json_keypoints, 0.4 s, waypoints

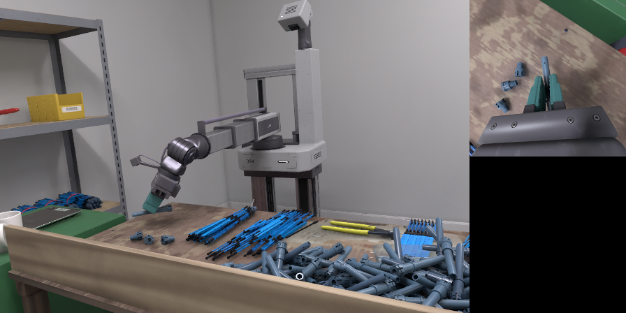R 858 -2 72, 38 -44 -81, -75 -67 1, 11. Base. Camera 1680 775 378, -85 -50 -16, -49 87 -8
{"arm": {"points": [812.2, 50.8, 169.6, 869.5, 8.7, 71.7, 846.4, -11.9, 71.9]}, "base": [0.0, 0.0, 0.000]}

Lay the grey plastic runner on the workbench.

{"arm": {"points": [811.9, 51.6, 163.4, 868.1, 8.7, 65.4, 847.0, -10.1, 65.6]}, "base": [0.1, 0.5, 0.000]}
